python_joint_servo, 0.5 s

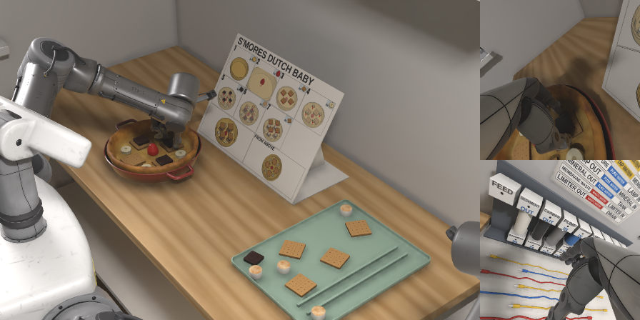R joints 64 71 -38 81 -115 80 -145, 714 -409 238, 0 0 -100, 97 -26 0, 104, tips 9 -10 133, 25 112 135, 7 113 135, -11 113 131. L joints 68 84 -94 93 64 -80 130, 577 664 39, 0 0 -100, 12 -99 0, 24, tips 14 -22 134, 16 -79 136, 7 -47 78, -11 -43 70. Torso joints 687. Base. Camera -81 -942 1163, 39 72 -57, 87 -48 -1
right.servo_j([1.114, 1.242, -0.670, 1.419, -2.015, 1.397, -2.526])
right.gripper.move(0.104)
right.move_thumb(0.009, -0.010, 0.133)
right.move_index(0.025, 0.112, 0.135)
right.move_middle(0.007, 0.113, 0.135)
right.move_ring(-0.011, 0.113, 0.131)
left.servo_j([1.181, 1.464, -1.637, 1.622, 1.114, -1.402, 2.262])
left.gripper.move(0.024)
left.move_thumb(0.014, -0.022, 0.134)
left.move_index(0.016, -0.079, 0.136)
left.move_middle(0.007, -0.047, 0.078)
left.move_ring(-0.011, -0.043, 0.070)
torso.move(0.687)
base.move(0.000, 0.000, 0.000)

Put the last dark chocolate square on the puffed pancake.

left.servo_j([1.182, 1.461, -1.635, 1.623, 1.114, -1.405, 2.265])
left.move_middle(0.007, -0.047, 0.079)
left.move_ring(-0.011, -0.043, 0.071)
